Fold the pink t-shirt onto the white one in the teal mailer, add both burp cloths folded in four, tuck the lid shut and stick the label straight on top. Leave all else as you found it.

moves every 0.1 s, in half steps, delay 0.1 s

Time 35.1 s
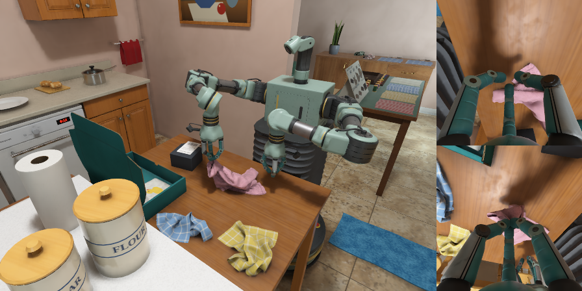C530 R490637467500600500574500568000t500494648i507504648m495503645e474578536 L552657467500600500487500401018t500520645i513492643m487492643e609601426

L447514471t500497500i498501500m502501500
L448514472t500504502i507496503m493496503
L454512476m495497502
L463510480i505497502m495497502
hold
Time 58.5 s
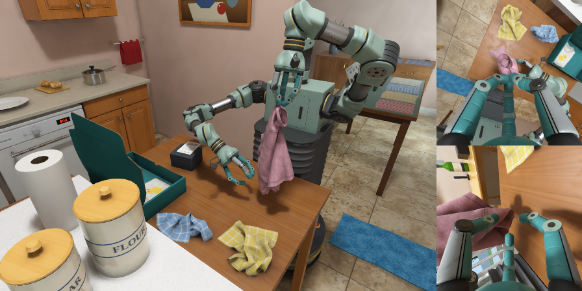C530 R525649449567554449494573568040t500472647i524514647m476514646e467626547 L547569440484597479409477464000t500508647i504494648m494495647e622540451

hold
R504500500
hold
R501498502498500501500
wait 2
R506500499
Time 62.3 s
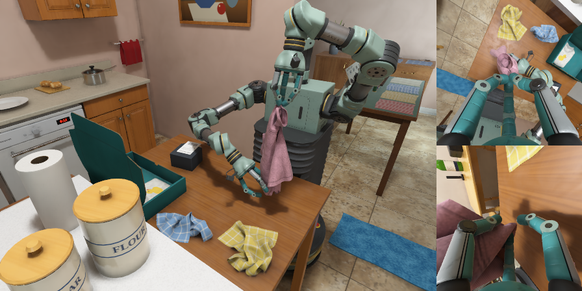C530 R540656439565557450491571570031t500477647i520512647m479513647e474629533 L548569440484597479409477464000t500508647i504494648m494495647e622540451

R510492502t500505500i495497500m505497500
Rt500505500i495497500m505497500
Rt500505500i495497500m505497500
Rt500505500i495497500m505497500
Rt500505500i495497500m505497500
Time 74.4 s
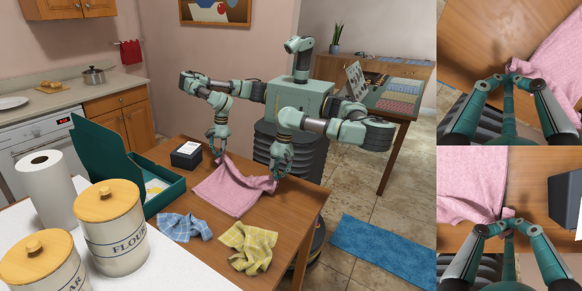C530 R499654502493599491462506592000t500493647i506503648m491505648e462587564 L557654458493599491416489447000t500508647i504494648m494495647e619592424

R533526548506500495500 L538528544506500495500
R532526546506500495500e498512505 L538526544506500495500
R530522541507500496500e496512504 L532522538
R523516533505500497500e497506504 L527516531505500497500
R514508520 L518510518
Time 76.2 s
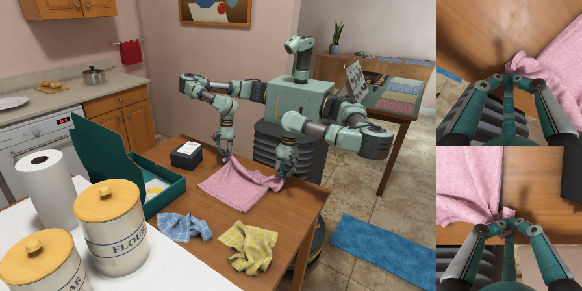C530 R505660512497600496462503592000t500493647i506503648m491505648e461590566 L565660468496600496416495447000t500508647i504494648m494495647e619597424

R501506506502500499500 L517502516501500497500
R499508507504500498500 L521504521503500496500
R499510507 L525508523
R496512506503500496500 L525510523505500497500
R496514506503500496500 L525512523
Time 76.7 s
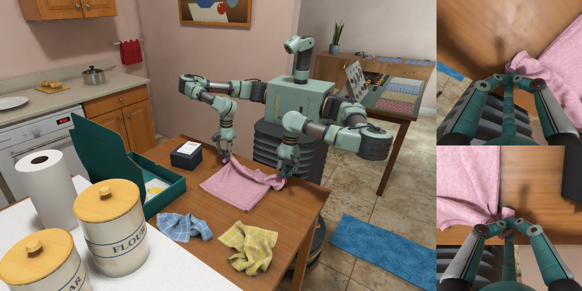C530 R505662513498600497462502592000t500493647i506503648m491505648e460591566 L568661471498600497416497447000t500508647i504494648m494495647e619598423

R494516505504500496500 L522514522505500497500
R494518505 L521518521
R493520504 L520522517
R493520504 L521526514
R492520502 L518526513
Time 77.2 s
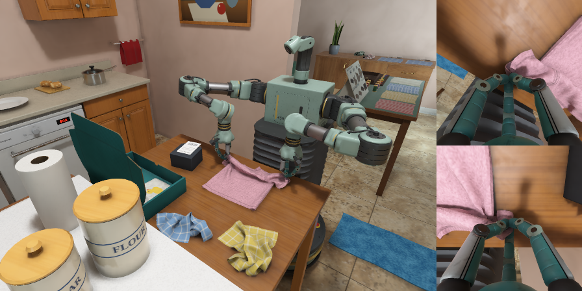C530 R504666514500600499462501592000t500493647i506503648m491505649e460594568 L572665475499600500415499447000t500508647i504494648m494495647e619602423

R494516501 L513524509
R496512500 L510520506
R498508501
hold
hold
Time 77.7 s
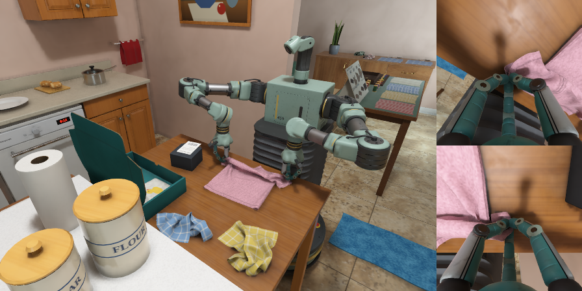C530 R502670514500600500462500592000t500493647i506503648m491505649e459596568 L574670476499600500416499447000t500508647i504494648m494495647e619606423

hold
Rt500531477i463479462m540477462 L503498501t500469477m535522465
Rt500521485i473485475m530483475 Lt500479485i475518476m525516477
Rt500499495i496498492m506496491 Lt500501495i498505492m503503493
Rt500483499i514509498m488507498 Lt500516499i516495499m486493499
Rt500480501i517511500m485509499 Lt500518500i519493500m482491500
Rt500481502i519513502m484510501 Lt500518501i519491502m482490502
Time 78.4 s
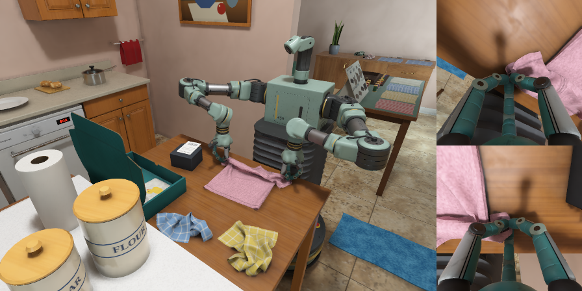C530 R502670514500600500462500592004t500489644i507503644m490505645e459596568 L575670476499600500415499447003t500512645i506495644m492495644e619606423

Rt500493501i509506501m492505501 Lt500507501i509495501m491495501
Rt500499500i502501500m498501500 Lt500501501i502498501m498499501
Rt500502500
Lt500498500
hold
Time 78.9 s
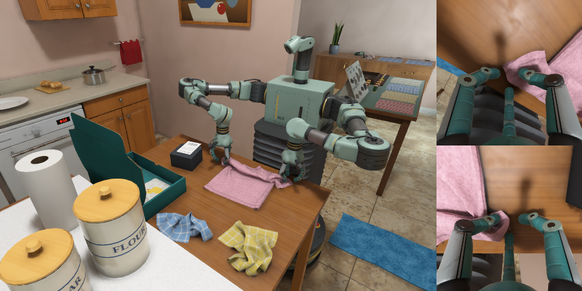C530 R502670514500600500462500592037t500474647i523513646m477513646e459596568 L575670476499600500415499447037t500527647i523487647m477487647e619606423

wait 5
R503494501
R503486501 L503488501
R501474502 L503476501
R501458502 L503460501
R499444503 L503448501
R496434502 L504442498
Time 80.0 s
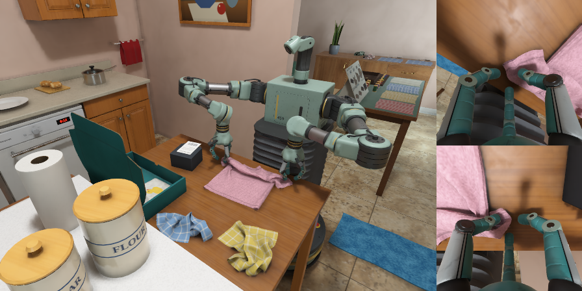C530 R502667514500600499462500592036t500474647i522513646m477513646e460594569 L575667476499600500415499447036t500526647i523487647m477487647e620604423

R494430501 L504438496
R487430497 L503440492
R481434494 L502442486
R475436490 L501444479
R470440486 L501448475
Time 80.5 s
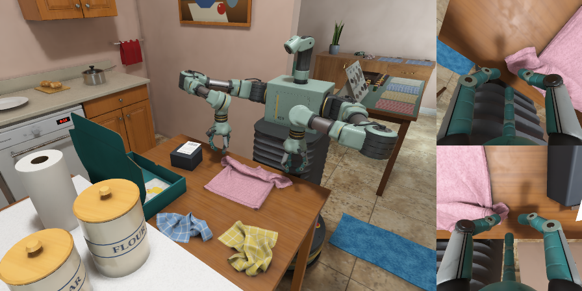C530 R500653514500600499462501592036t500474647i522513646m477513646e461587572 L575655475499600500415499447036t500526647i522487647m477487647e622596423

R465442484 L502450472
R462446481 L503454470
R459450480 L501458466
R458454479 L500460464
R454456476 L499464462
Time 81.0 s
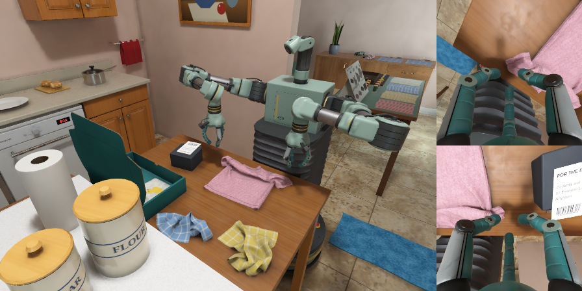C530 R491641510500600500462500592036t500474647i522513646m477513646e462580574 L575645468499600500415499447036t500526647i522487647m477487647e629588424

R454460476 L501466462
R458466479 L501472466
R468474485 L502478472
R482484491 L501488484
hold
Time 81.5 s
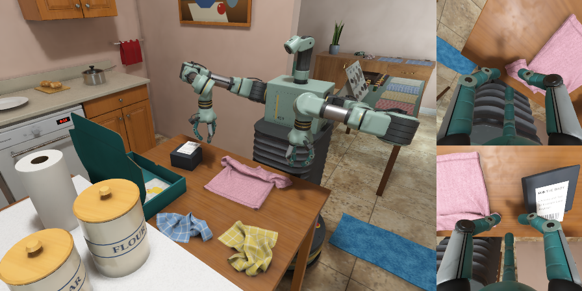C530 R483635506500600500462500593036t500474647i522513646m477513646e463577574 L574639462499600500415500447036t500526647i522487647m477487647e634585424

R499494498
R500496500
hold
hold
R508500503500506500500 L498500505500498500500
R517504503500514500500 L496502511500496500500
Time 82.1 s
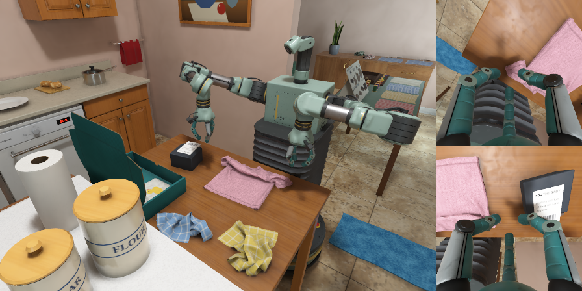C530 R482634505500600500462500593036t500474647i522513646m477513646e463577573 L574639460499600500416499447036t500526647i522487647m477487647e634585424

R527510504500524500500 L491504518500492500500
R534514505500532500500 L487506522500490500500
R539516507500538500500 L484508526500486500500
R541516506500540500500 L485510528500486500500
R542516508500542500500 L485510528500486500500
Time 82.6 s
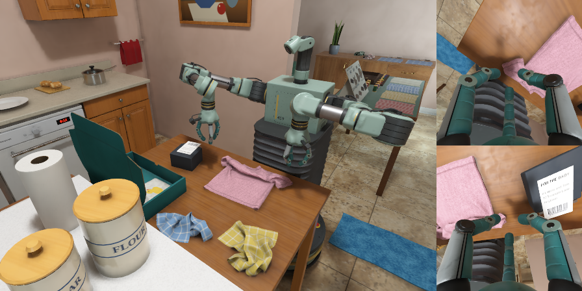C530 R487637506500600500481500598036t500474647i522513646m477513646e463578572 L572640464500600500419500441036t500526647i522487647m477487647e630585424

R544516507500542500500 L485510528500486500500
R544516507500540500500e500508482 L482510527500486500500
R543516505500540500500 L483510529500486500500
R541516506500540500500 L483510529500488500500
R541516506500540500500 L485510528500488500500
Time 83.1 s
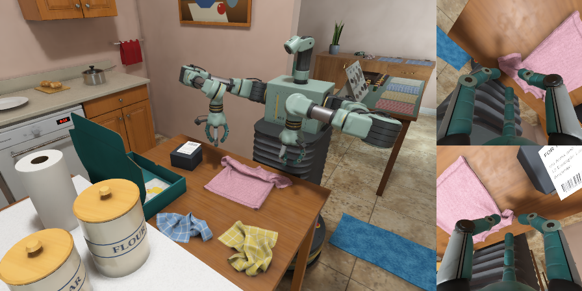C530 R496641507500600500510500600036t500474647i522513646m477513646e462580569 L568643470500600500425500433036t500526647i522487647m477487647e622587424

R542516508500540500500 L485510528500486500500
R544516507499542498500 L485510528501486502500
R544516507499542498500 L485510528501486502500
R543516505500542500500 L484510526500486500500
R541516506500540500500 L484508526500486500500
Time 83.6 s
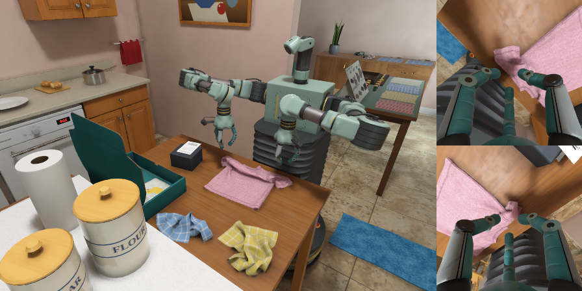C530 R504644508500600500538500593036t500474647i522513646m477513646e462583565 L564645475500600500432500427036t500526647i522487647m477487647e614590425

R541514506500540500500 L484508526500488500500
R537512506500534500500 L486508525500490500500
R530510505500526500500 L489506519500492500500
R518506504500516500500 L495502512
R510502502
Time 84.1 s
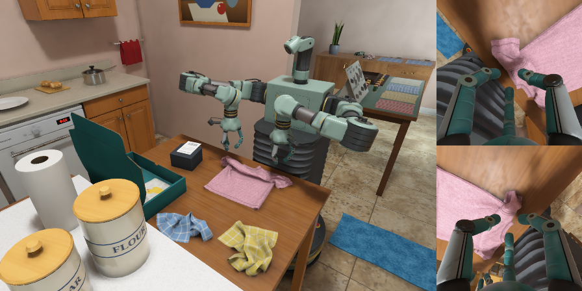C530 R511648509500600500559501581036t500474647i522513646m477513646e463586560 L561647480500600500438500421036t500526647i522487647m477487647e607592427

hold
hold
hold
R496498488500498500500t500503500i497498500m503498500 L495498489i499501500m501500500
R489498474500494500500t500503499i496498499m504498499 L483500475t500495498i493504497m507504497
R479500454500490500500t500511496i487492494m513493494 L470500454500504500500t500497500i498502500m503501500
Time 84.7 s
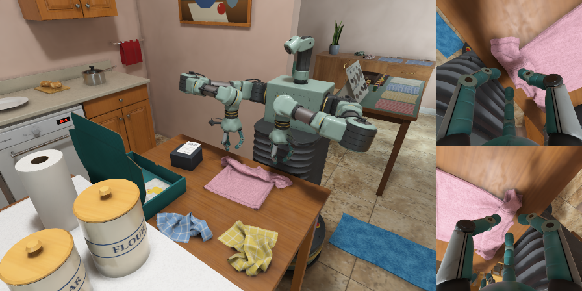C530 R511648508500600500560500580033t500476646i521512646m478512646e463587559 L560647479500600500439500421035t500526647i522487647m478487647e606592427

R471502438500486500500t500503499i497498499m503499499 L459502440500506500500t500494498i493505497m507504497
R466504428500484500500t500507498i492495497m509495497 L453504429498506501500t500500501i501500501m499499501
R462506425500482500500t500495503i506504504m495503504 L450506427499506503500
R462510425498480501500t500495502 L449510425499508503500
R461512426498480501500 L449512425499508503500
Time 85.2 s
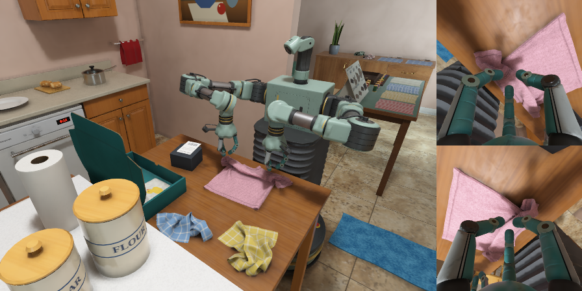C530 R504649495500600500552499585021t500481646i515509645m485509645e464587553 L551649467500600500436500423027t500522646i519490646m481489646e609591427

R459516427498480501500 L450516427498508501500i501499500
R459518427498480501500 L449520429498508501500
R457524428498478501500m499500500 L449524429500508500500
R459530431498478501500 L450530431500508500500
R460540437498480501500 L455540437498510501500
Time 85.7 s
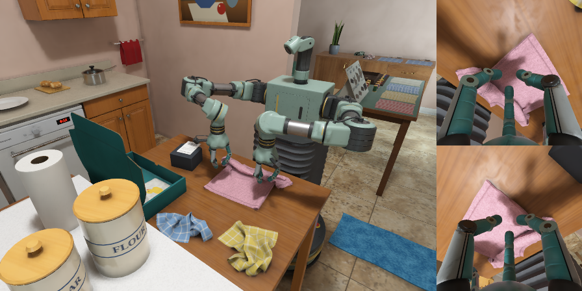C530 R495653480500600500539500592030t500477646i520512647m480511647e467588545 L540653451500600500431500427029t500523647i520489646m481488646e607592427

R463548445498484501500 L461550445498510501500
R470550459501488502500 L470550459
R479542471499492503500 L479544471
R487528484 L487528484498502501500
R495512494498498501500
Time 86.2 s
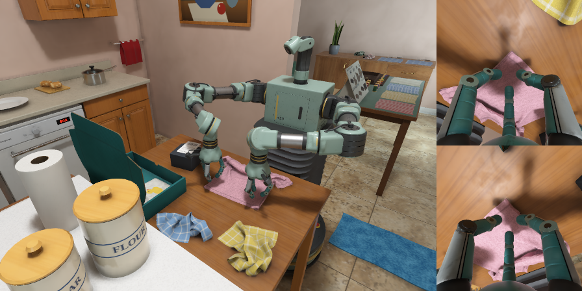C530 R488664470500600500529500596030t500477646i520512647m480511647e470594537 L533663441500600500428500431029t500523647i520489646m481488646e602598429

L500502500
hold
hold
R504504500 L503502501
R504510500 L503510501
R506518499 L503518501
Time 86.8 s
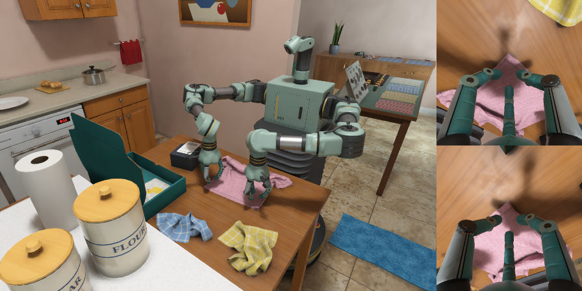C530 R488664469500600500529500596030t500477646i520512647m480511647e469595537 L532664441500600499427500431029t500523647i520489646m481488646e601598429

R508524498 L501526502
R510528497 L501530502
R510530497 L501532502
R508526498 L503528501
R506520499 L503520501
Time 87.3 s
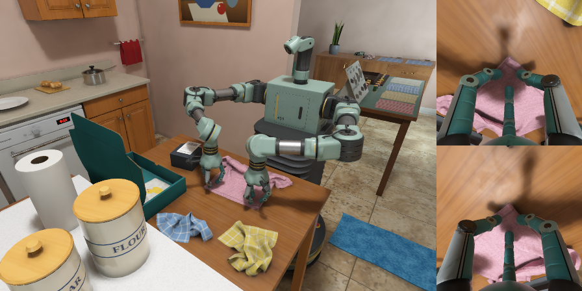C530 R489670469500600500529500596030t500477646i520512647m480511647e470598535 L532669441500600499427500431029t500523647i520489646m481488646e601602428

hold
R503504501 L501504502
hold
hold
Lt500501500
Rt500504500i496497500m504498500 Lt500496500i497502500m503502500
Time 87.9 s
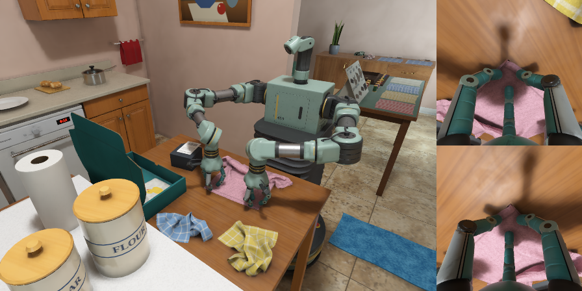C530 R490672468500600500529500596030t500477646i520512647m480511647e470600535 L532672441500600499427500431029t500522647i520489646m481488646e601604428

Ri495497500m505497500 Lt500495500i496502500
Rt500505500 Lm503502500
Rt500505500i495497500m505497500 Lt500495500i496502500m504502500
Rt500505500i495497500m505497500 Lt500495500i496502500m504502500
Rt500505500i495497500m505497500 Lt500495500i496502500m504503500
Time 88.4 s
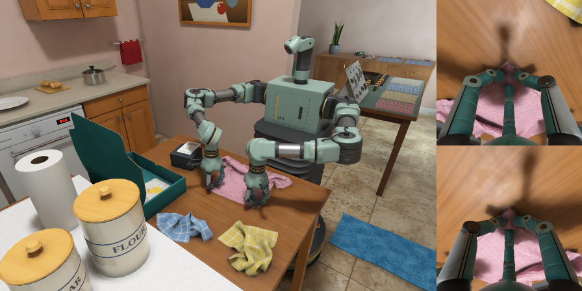C530 R490672468500600500529500596017t500483646i514508647m486508647e470600535 L532672441500600499427500431019t500516647i515491646m484491646e601604428

Rt500505500i495497499m505497499 Lt500495500i496502500m504503500
Rt500505500i495497499m506497499 Lt500495500i496502500m504503500
Rt500505500i495497500 Lt500495500i496503500m505503500
Rt500505500m505498500 L503500501t500495500i496503500m505503500
Rt500506500i495497500m506497500 Lt500494500i496503500m506503499
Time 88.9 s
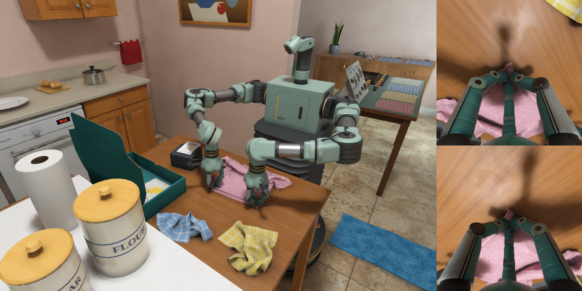C530 R490672468500600500529500596005t500489647i508505647m490505647e470600535 L532672441500600499427500431007t500509647i510494647m488493647e601604429

Rt500506499i494497499 Lt500494500i495503500m506504499
Rt500502499i493496499m503499499 Lt500498499i494503499m502501499
Rt500509495i489494493m512494493 Li493504498
Rt500521488i475486481m526486481 Lt500490495i490506494m510506494
Rt500531479i465480466m537479466 Lt500479488i477513483m525514483
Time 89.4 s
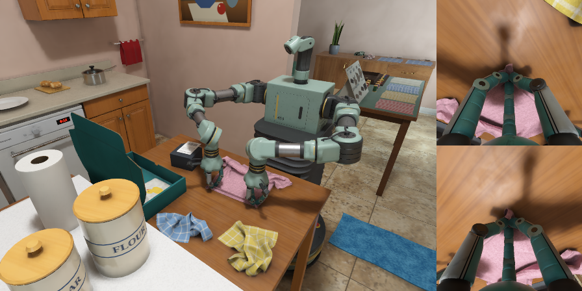C530 R490672468500600500529500596002t500491648i507504648m491505649e470599535 L532672441500600499427500431004t500508648i508495648m489494648e601604429

Rt500533476i463478462m540478462 Lt500469480i467520469m535520470
Lt500467476i464522464m537522465
hold
Lm536521466
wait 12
R502494504 L504494503
R503486505 L504484504
R504472507 L505470506500502500500
R504460509500502500500 L506458508
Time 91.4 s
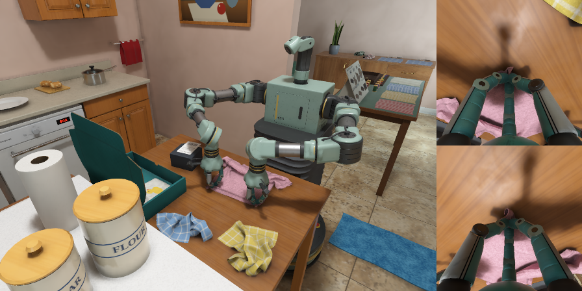C530 R490672468500600500529500596000t500492647i506504648m491505648e470599535 L532671441500600499427500431000t500505647i507495647m492495647e601603428

R505450511t500532477 L507450510
R505448511 L508448512
R505448511 L508450512500502500500
R505450511 L507450510
R504456509500502500500 L506456508
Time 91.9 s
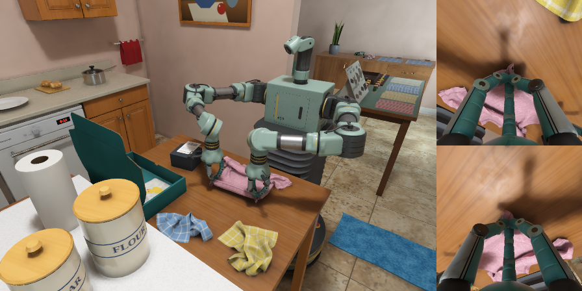C530 R491663470500600500529500596000t500492647i505504648m491505648e470594537 L533663443500600499427499432000t500505647i506495647m492495647e602597428

R504466507 L504464507
R503478505 L503478505
hold
hold
L503496501
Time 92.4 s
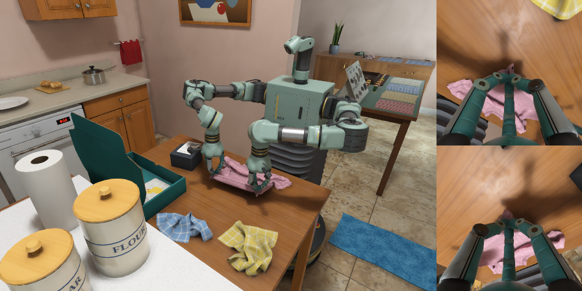C530 R491657471500600500530500595000t500492647i505504648m491505648e470590538 L534656444500600499426500432000t500505647i506495647m492495647e602593429

hold
hold
hold
hold
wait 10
Ri465483465
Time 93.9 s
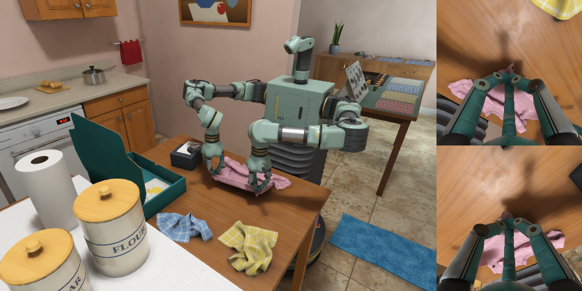C530 R491657471500600500530500595000t500493647i505500647m491505648e470590538 L534656444500600499426500432000t500505647i506495647m492495647e603593429

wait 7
R507488510 L505488506500502500500
R513476516500502500500 L509478513
R522460527500504500500 L514462524500504500500
R529450535500506500500 L520450530500504500500
R533442539 L522442536500506500500
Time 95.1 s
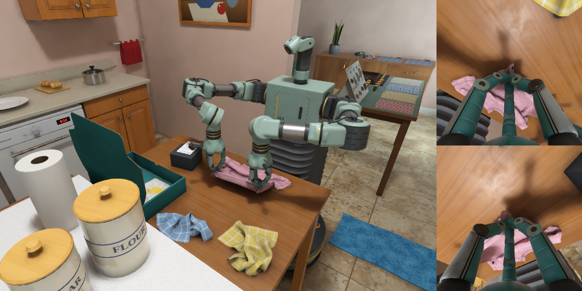C530 R493653474500600500531500595000t500493647i506500647m492505648e469588540 L535653446500600499425500434000t500505647i506495647m492495647e603592429

R534440541500506500500 L522438536500506500500
R534438541 L523438538500506500500
R534438541502506499500 L523438538502506499500
R534438541502506499500 L525438537502506499500
R534438541502506499500 L525438537500506500500
